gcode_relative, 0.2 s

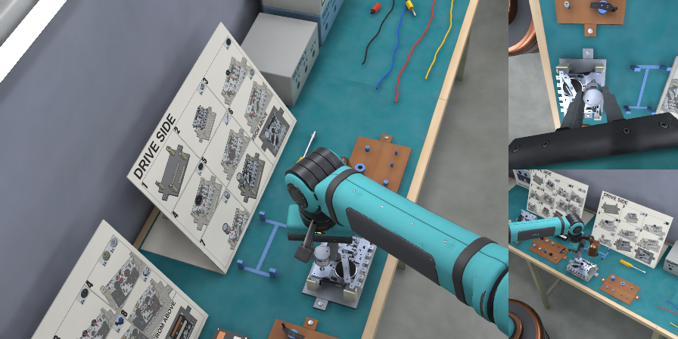R 608 -109 880, 0 -1 -100, 85 53 0, 29. Camera 178 419 2014, 45 -42 -79, -77 -63 -10

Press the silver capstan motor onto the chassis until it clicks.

G91 G1 X-0.4 Y1.1 Z-1.9 A0.0 B0.0 C0.0 S22.6
